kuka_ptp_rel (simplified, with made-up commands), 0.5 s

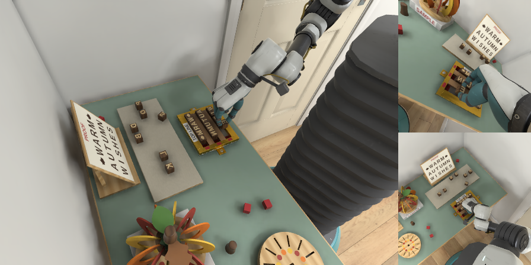R joints -35 22 123 -5 -55 40, 269 -334 58, 0 0 -100, 94 -34 0, 6, tips 15 32 124, 15 62 126, 7 45 62, -10 42 56, -22 42 51. Torso joints 438. Base. Camera 707 -90 597, -50 -38 -78, -68 73 8

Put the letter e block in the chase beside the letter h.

PTP_REL {A1 -0.33, A2 -1.22, A3 -1.86, A4 -1.47, A5 3.02, A6 0.41}
GRIP(0.0)
